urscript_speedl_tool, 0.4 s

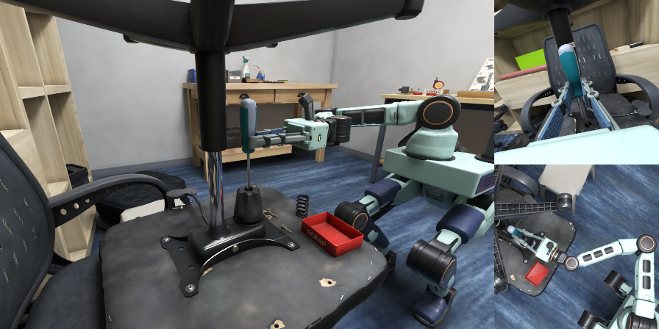R 14 116 489, -84 -2 -54, -54 -2 84, 21. Base. Camera 886, 0 33 94, 100 0 0

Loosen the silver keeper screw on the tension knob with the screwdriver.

speedl(in_tool([-0.002, 0.006, 0.006, 0.90, 0.00, -0.01]), a=5)
rq_move(255)
set_base([0.000, 0.000, 0.000])
